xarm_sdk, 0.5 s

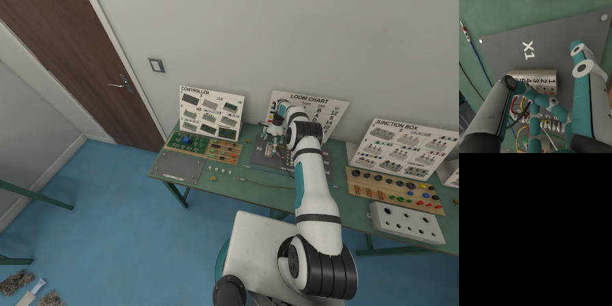R 691 105 903, -31 -1 -95, 45 -88 -13, 1, tips 0 -9 133, 90 -29 145, 4 4 131, -7 8 134, -89 -29 145. Base. Camera 12 205 1760, 53 14 -83, 25 -97 0
arm.set_servo_cartesian([691.1, 105.3, 903.3, -172.0, 16.3, 29.1])
arm.set_gripper_position(4)
arm.move_thumb(0.0, -8.6, 132.7)
arm.move_index(89.7, -29.3, 145.2)
arm.move_middle(4.3, 3.6, 130.7)
arm.move_ring(-7.4, 8.0, 133.8)
arm.move_little(-89.2, -28.9, 144.8)
base.move(0.0, 0.0, 0.0)

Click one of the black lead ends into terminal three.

arm.set_servo_cartesian([691.2, 105.0, 901.0, -172.0, 16.2, 29.2])
arm.set_gripper_position(1)
arm.move_thumb(0.0, 5.4, 120.3)
arm.move_index(90.0, -29.2, 145.1)
arm.move_middle(-2.7, -3.9, 122.2)
arm.move_ring(3.6, -4.4, 121.3)
arm.move_little(-89.2, -29.0, 144.8)
base.move(-0.1, 0.0, 0.0)
